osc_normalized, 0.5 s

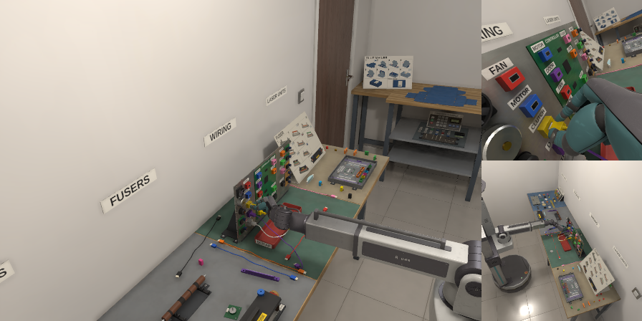R 846 -237 1020, 90 -16 -41, -16 -99 3, 0, tips 16 33 123, 16 58 121, 7 33 70, -8 29 64, -17 31 56. Base. Camera 373 1015 1964, 34 -81 -47, -93 -35 -6

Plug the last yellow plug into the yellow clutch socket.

[0.010, -0.005, 0.000, 0.081, -0.054, 0.033, 1.00, 0.000, 0.000, 0.000, 0.000, 0.000, 0.000, 0.000, 0.000, 0.000, 0.000, 0.000, 0.000, 0.000, 0.000, 0.000, 0.000, 0.000, 0.000]
